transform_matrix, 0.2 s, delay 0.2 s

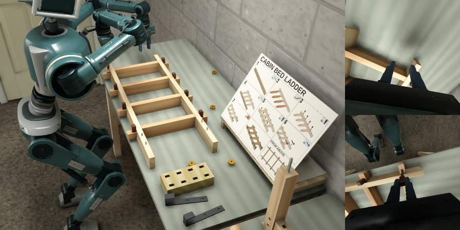R 248 156 133, 0 -1 -100, 2 100 0, 14. L 460 220 113, 0 0 -100, 97 25 0, 39. Base. Camera 2 -1429 964, 28 75 -60, 94 -35 0
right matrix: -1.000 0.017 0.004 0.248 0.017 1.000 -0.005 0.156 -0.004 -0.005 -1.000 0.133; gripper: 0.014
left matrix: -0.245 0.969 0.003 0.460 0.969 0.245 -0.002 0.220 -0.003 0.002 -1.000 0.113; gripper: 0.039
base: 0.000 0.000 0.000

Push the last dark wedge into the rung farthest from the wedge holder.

right matrix: -1.000 0.017 -0.001 0.246 0.017 1.000 0.006 0.155 0.001 0.006 -1.000 0.117; gripper: 0.000
left matrix: -0.246 0.969 0.003 0.460 0.969 0.246 -0.002 0.220 -0.003 0.003 -1.000 0.113
